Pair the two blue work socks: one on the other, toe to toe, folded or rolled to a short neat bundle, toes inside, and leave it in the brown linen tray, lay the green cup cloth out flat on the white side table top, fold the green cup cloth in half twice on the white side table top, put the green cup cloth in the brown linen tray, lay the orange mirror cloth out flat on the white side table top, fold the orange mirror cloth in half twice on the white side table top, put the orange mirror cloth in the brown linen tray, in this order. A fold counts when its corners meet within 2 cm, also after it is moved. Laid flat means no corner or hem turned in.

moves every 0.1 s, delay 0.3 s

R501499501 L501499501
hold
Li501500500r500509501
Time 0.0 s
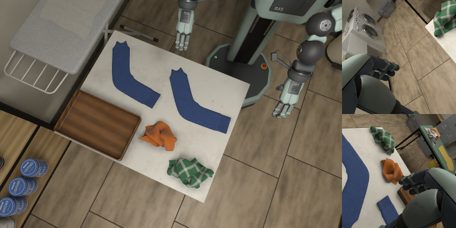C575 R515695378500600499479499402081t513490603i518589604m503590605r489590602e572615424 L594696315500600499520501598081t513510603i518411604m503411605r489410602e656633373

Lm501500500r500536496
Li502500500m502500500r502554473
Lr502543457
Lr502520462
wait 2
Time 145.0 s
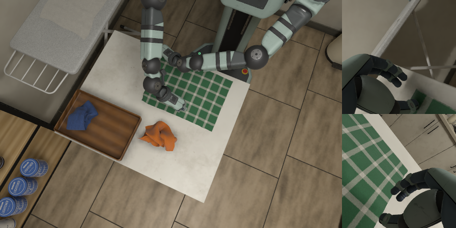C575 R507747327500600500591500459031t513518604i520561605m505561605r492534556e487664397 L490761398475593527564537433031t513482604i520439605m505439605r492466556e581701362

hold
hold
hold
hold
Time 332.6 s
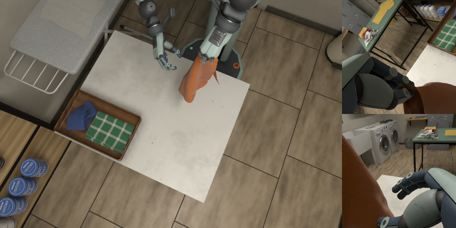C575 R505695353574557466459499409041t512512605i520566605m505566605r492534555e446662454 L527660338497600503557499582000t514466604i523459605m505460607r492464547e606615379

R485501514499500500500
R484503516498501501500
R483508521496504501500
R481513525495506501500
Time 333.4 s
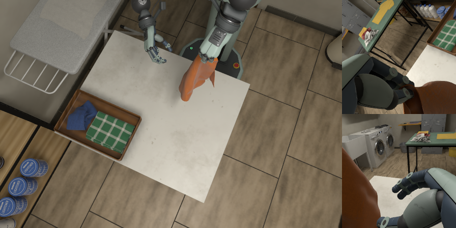C575 R494700364571556458453493412041t512512605i520566605m505566605r492534555e444670474 L527660338497600503557499582000t514466604i523459605m505460607r492464547e606615379

R495505508
R500501502499501500500
hold
hold
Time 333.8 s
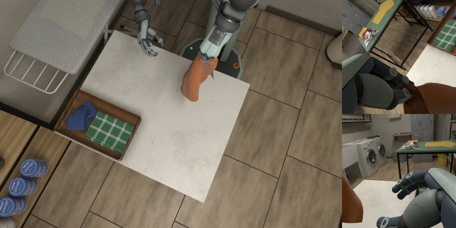C575 R487705373568553449447486416041t512512605i520566605m505566605r492534555e447675485 L527660338497600502557499582000t514466604i523459605m505460607r492464547e606615379

hold
hold
hold
hold
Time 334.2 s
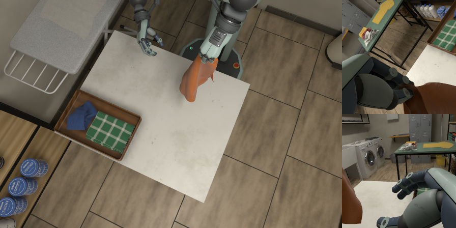C575 R487705373567553448447486416041t512512605i520566605m505566605r492534555e447675486 L527660338497600503557499582000t514466604i523459605m505460607r492464547e606615379

hold
hold
hold
hold
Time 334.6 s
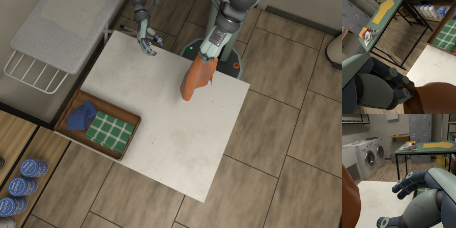C575 R487705373567553448447486416041t512512605i520566605m505566605r492534555e447675486 L527660338497600502557499582000t514466604i523459605m505460607r492464547e606615379

hold
hold
hold
hold
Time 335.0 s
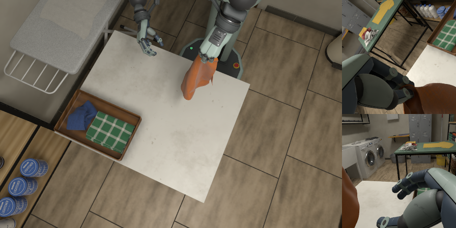C575 R487705373567553448447486416041t512512605i520566605m505566605r492534555e447675486 L527660338497600503557499582000t514466604i523459605m505460607r492464547e606615379

hold
hold
hold
hold
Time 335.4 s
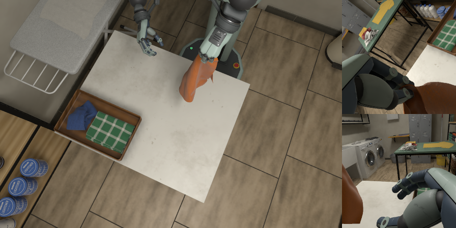C575 R487705373567553448447486416041t512512605i520566605m505566605r492534555e447675486 L527660338497600503557499582000t514466604i523459605m505460607r492464547e606615379

hold
hold
hold
hold
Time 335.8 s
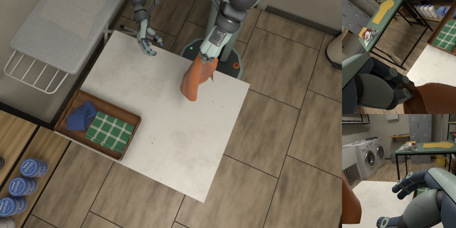C575 R487705373567553448447486416041t512512605i520566605m505566605r492534555e447675486 L527660338497600503557499582000t514466604i523459605m505460607r492464547e606615379

hold
hold
hold
hold
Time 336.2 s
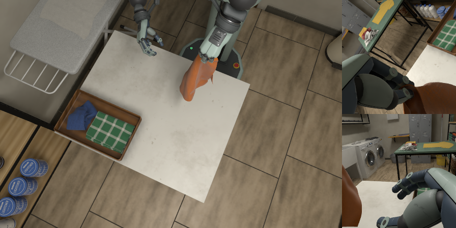C575 R487705373567553448447486416041t512512605i520566605m505566605r492534555e447675486 L527660338497600503557499582000t514466604i523459605m505460607r492464547e606615379

hold
hold
hold
hold
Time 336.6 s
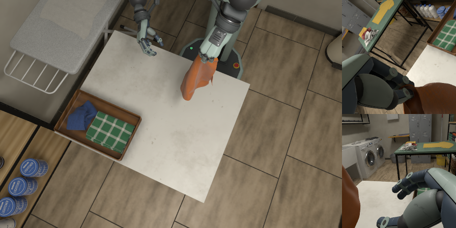C575 R487705373567553448447486416041t512512605i520566605m505566605r492534555e447675486 L527660338497600503557499582000t514466604i523459605m505460607r492464547e606615379

hold
hold
hold
hold
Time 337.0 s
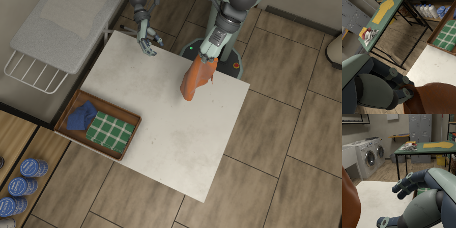C575 R487705373567553448447486416041t512512605i520566605m505566605r492534555e447675486 L527660338497600503557499582000t514466604i523459605m505460607r492464547e606615379

hold
hold
hold
hold
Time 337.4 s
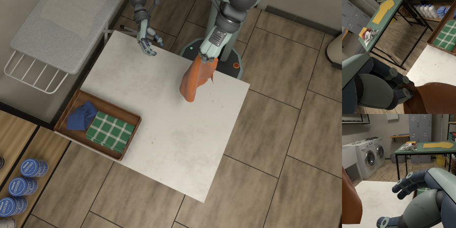C575 R487705373567553448447486416041t512512605i520566605m505566605r492534555e447675486 L527660338497600503557499582000t514466604i523459605m505460607r492464547e606615379

hold
hold
hold
hold
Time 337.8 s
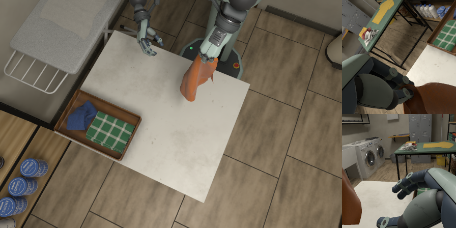C575 R487705373567553448447486416041t512512605i520566605m505566605r492534555e447675486 L527660338497600503557499582000t514466604i523459605m505460607r492464547e606615379

hold
hold
hold
hold
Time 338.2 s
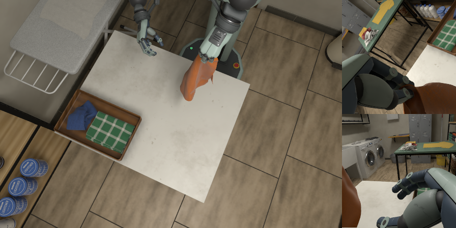C575 R487705373567553448447486416041t512512605i520566605m505566605r492534555e447675486 L527660338497600503557499582000t514466604i523459605m505460607r492464547e606615379

hold
R502502499500499500500 L500499500499504501500
R502504498500499499500 L497499500498507501500
R502506497500499498500 L496499500498508501500t501480491
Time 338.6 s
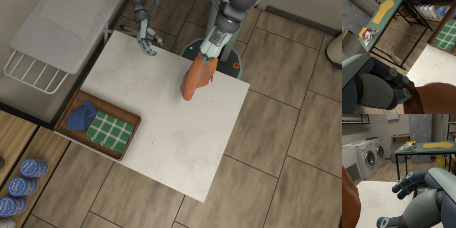C575 R487705373567553448447486416041t512512605i520566605m505566605r492534555e447675486 L527660338497600503557499582000t514466604i523459605m505460607r492464547e606615379

R502507497501499497500 L496498500498509501500
R503506497 L496498500498509501500
R503506496500499498500 L496498500499509502500
R503508495500498497500 L494498499498512502500
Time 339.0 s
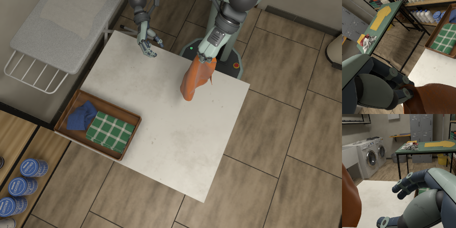C575 R487707371569551449448487416041t512512605i520566605m505566605r492534555e446675484 L525660337497600501564502577000t514466604i523459605m505460607r492464547e607616378

R504511494501497496500 L492498498498515502500
R503512493501498496500 L490498498497517503500
R503513493500498495500 L490497499497517503500
R504513493500498495500 L491497499498518503500e500510488
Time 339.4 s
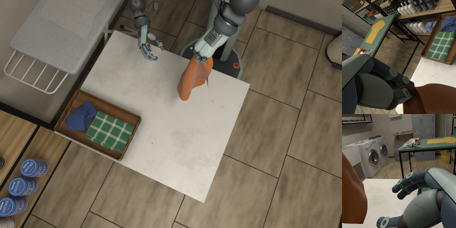C575 R488711369573549451450490414041t512512605i520566605m505566605r492534555e445675480 L522659337495600498576505565000t514466604i523459605m505460607r492464547e608617375

R504512493501498496500 L491498499498518503500
R504512493501498496500 L491498498498517504500
R503512494501498496500 L492498499498516504500
R503509495501498497500 L494498500499513503500
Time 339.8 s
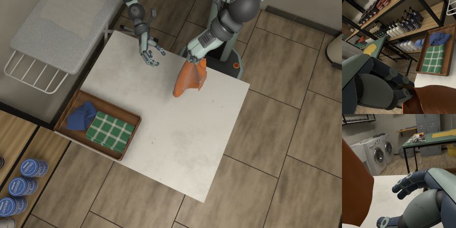C575 R489716366577544454452494413041t512512605i520566605m505566605r492534555e444676474 L517658336490599497589510544000t514466604i523460605m505460607r492464547e609621371

R502506496500499498500 L495498500499510502500
R502505497500499498500 L496498500499508502500
R503506497500499498500 L496498500499508502500
R503506497501499498500 L497499500500508502500
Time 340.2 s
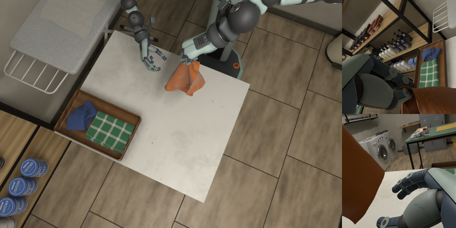C575 R490721363581541457454498411041t512512605i520566605m505566605r492534555e444677469 L513658335485599497596515524000t514466604i522460605m505460607r492464547e608623369

R502505497501499498500 L497499499500508502500
hold
hold
hold
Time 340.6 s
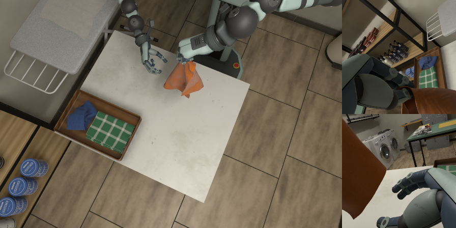C575 R490723362583538459455499411041t512512605i520566605m505566605r492534555e444678466 L511657335483598498598517512000t514466604i522460605m505460607r492464547e606625367

hold
hold
hold
hold
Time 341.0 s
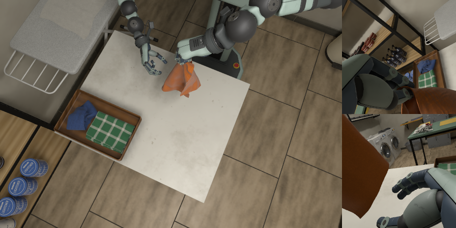C575 R491724362583538459456500410041t512512605i520566605m505566605r492534555e444678466 L510657335482598498598518509000t514466604i522460605m505460607r492464547e606625367

hold
hold
hold
hold
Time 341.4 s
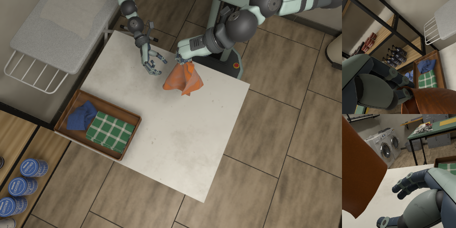C575 R491724362583538459456500410041t512512605i520566605m505566605r492534555e444678466 L510657334482598498598518510000t514466604i522460605m505460607r492464547e606625367

hold
hold
hold
hold
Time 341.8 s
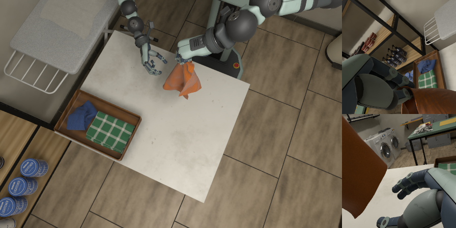C575 R491724362583538459456500410041t512512605i520566605m505566605r492534555e444678466 L510657335482598498598518510000t514466604i522460605m505460607r492464547e606625367

hold
hold
hold
hold
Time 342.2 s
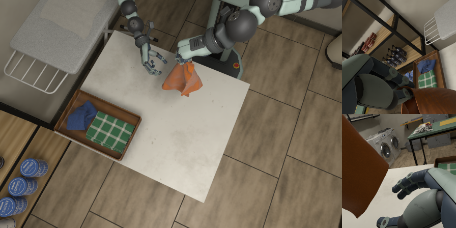C575 R491724362583538459456500410041t512512605i520566605m505566605r492534555e444678466 L510657334482598498598518510000t514466604i522460605m505460607r492464547e606625367

hold
hold
hold
hold
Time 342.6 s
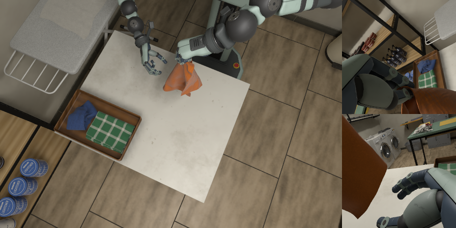C575 R491724362583538459456500410041t512512605i520566605m505566605r492534555e444678466 L510657334482598498598518510000t514466604i522460605m505460607r492464547e606625367

hold
hold
hold
hold
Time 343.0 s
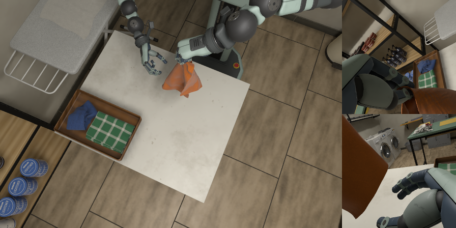C575 R491724362583538459456500410041t512512605i520566605m505566605r492534555e444678466 L510657334482598498598518510000t514466604i522460605m505460607r492464547e606625367

hold
hold
hold
hold
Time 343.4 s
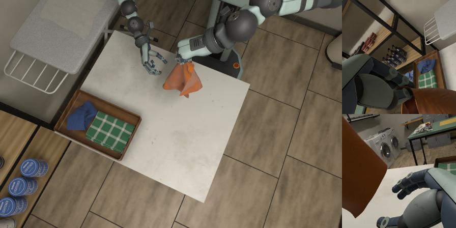C575 R491724362583538459456500410041t512512605i520566605m505566605r492534555e444678466 L510657334482598498598518510000t514466604i522460605m505460607r492464547e606625367

hold
hold
hold
hold
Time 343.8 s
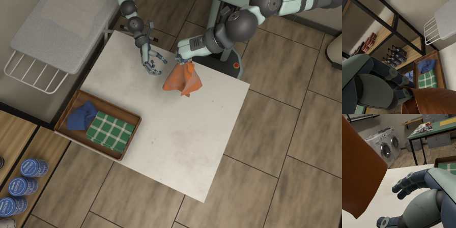C575 R491724362583538459456500410041t512512605i520566605m505566605r492534555e444678466 L510657334482598498598518510000t514466604i522460605m505460607r492464547e606625367

R505504494498495496500t500501500m500499500
R508508487496489491500t500504500i500496500m500496500e502512473
R510510484496485489500i500498500m500498499e504517467
R511509484496485489500t501510499i500495500m500495499r500500498
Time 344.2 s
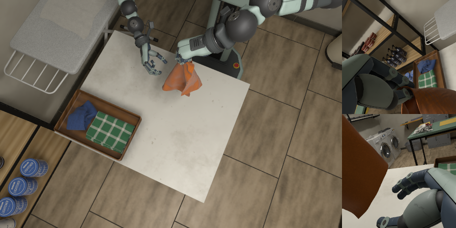C575 R491724361585536461458500409041t513513605i520566605m505566605r492534555e444678464 L511657335482598498598518510000t514466604i522460605m505460607r492464547e606625367

R514509484497486489500t500502500i500498500m500499500r500500501
R517508485497487489500t500505499i500497500m500498500r499500500
R522506489498489491500t499497500i500500501m500501500r500500501
R526503493499492494500i500501500
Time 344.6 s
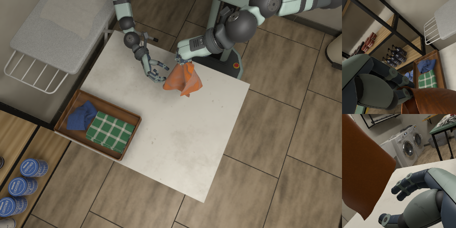C575 R496728354596519479479500402029t513520604i520561605m505561605r492534555e446686450 L510657334482598498598518510000t514466604i522460605m505460607r492464547e606625367

R525501496500495496500t500497500i500501500
R522499497
R519498498500499499500
R517498500
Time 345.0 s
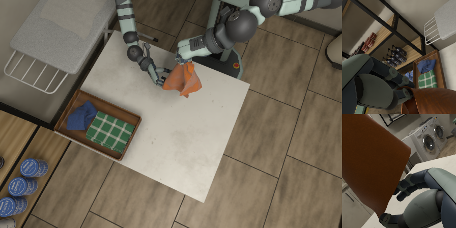C575 R505730351599509491491500400032t512517604i520562605m505562605r492534555e450692441 L510657334482598498598518510000t514466604i522460605m505460607r492464547e606625367

R511499500
hold
hold
hold
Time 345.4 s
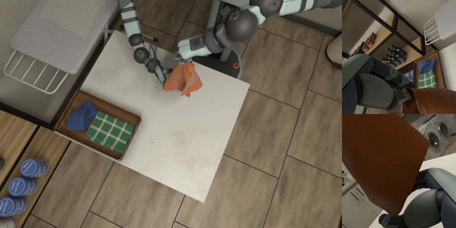C575 R511730350599508492492500400032t513517604i520562605m505562605r492534555e451692438 L511657334482598498598518510000t514466604i522460605m505460607r492464547e606625368

hold
hold
R501499501
hold
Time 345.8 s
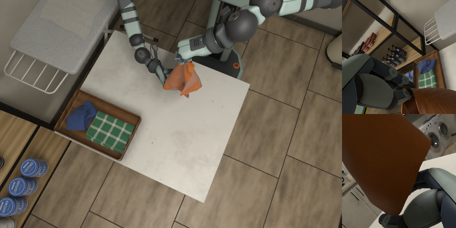C575 R511730350599508492492500400032t513517604i520562605m505562605r492534555e451692438 L510657334482598498598518510000t514466604i522460605m505460607r492464547e606625368

hold
hold
hold
hold
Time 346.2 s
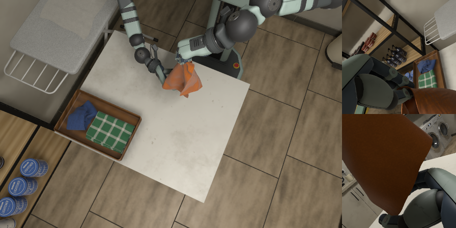C575 R511729350599508492492500400032t513517604i520562605m505562605r492534555e451692439 L510657334482598498598518510000t514466604i522460605m505460607r492464547e606625367

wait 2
Rt500503500i500497500m500498500
Rt500505500i500495500m500496500
Ri500495500
Rt500504500i500495500m500496500
Rt500503500i500495500m500496500
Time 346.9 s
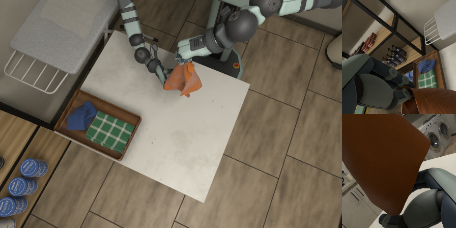C575 R511729350599508492492500400030t513518604i520560605m505561605r492534555e451692439 L510657334482598498598518510000t514466604i522460605m505460607r492464547e606625367

Rt500503500i500495500m500496500
Rt500503500i500494500m500496500
Rt500503500i500494500m500496500
Rt500503500i500494499m500496500
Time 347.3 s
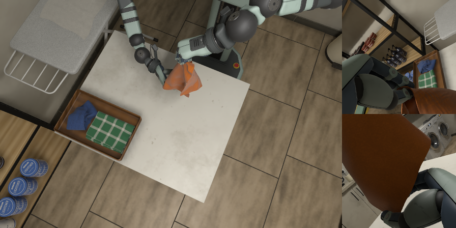C575 R511729350599508492492500400019t513523604i520554605m505556605r492534555e451692439 L510657334482598498598518510000t514466604i522460605m505460607r492464547e606625367

Rt500504500i500494499m500496500
Rt500504500i500495500m500496500
Rt500504500i500496500m500496500
Rt500504500i500496500m500496500
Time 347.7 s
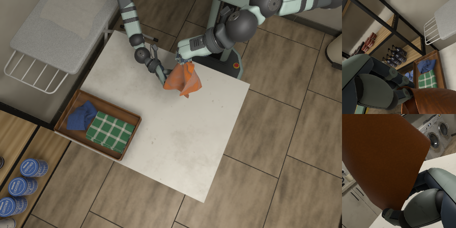C575 R511729350599508492492500400010t513526604i520547605m505551605r492534555e451692439 L510657334482598498598518510000t514466604i522460605m505460607r492464547e606625367

Rt500504500i500495499m500496500
Rt500504500m500496500
Rt500505500m500496500
Rt500507500m500495500
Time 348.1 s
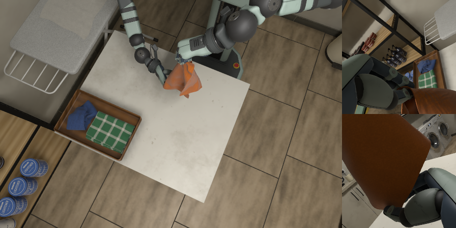C575 R511729350599508492492500400001t513531604i521542606m505546605r492534555e451692439 L510657334482598498598518510000t514466604i522460605m505460607r492464547e606625367

Rt500503499m500495500
Rt500506498i498496498m500497499
Rt501515495i497493497m500494496r500500499
Rt502523492i496490496m499492495r500500497
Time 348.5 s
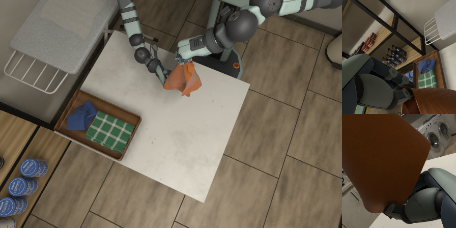C575 R511729350599508492492500400000t512531606i522541605m505543606r492534555e451692439 L510657334482598498598518510000t514466604i522460605m505460607r492464547e606625367

Rt503526490i495488495m499490494
hold
Rr500500498
Ri497487494r500500498
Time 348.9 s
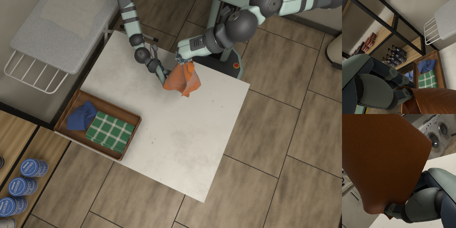C575 R511729350599508492492500400000t512533605i523540605m505542606r492534554e451692439 L510657334482598498598518510000t514466604i522460605m505460607r492464547e606625367

R502499501r500500498
Rr500500498
Rt505523490i495489495r500500498
Rr500500498
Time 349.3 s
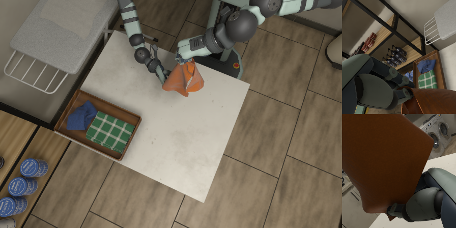C575 R511729350599508492492500400000t510534605i520541605m501542605r492534551e451692439 L510657334482598498598518510000t514466604i522460605m505460607r492464547e606625367

Ri495491496r500501498
R502499500
hold
Rr500501499
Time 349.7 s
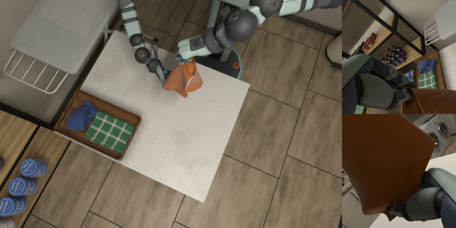C575 R511729350599508492492500400000t510535605i521538604m501542605r492534549e451692439 L510657334482598498598518510000t514466604i522460605m505460607r492464547e606625367

hold
hold
hold
hold
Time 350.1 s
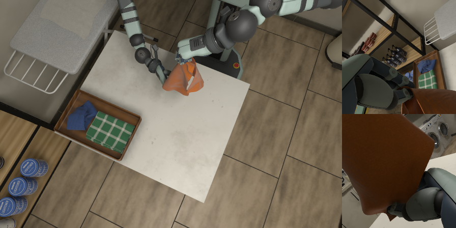C575 R512729350599508492492500400000t509535605i521539605m501542605r492535547e451692438 L510657334482598498598518510000t514466604i522460605m505460607r492464547e606625367

hold
hold
hold
hold
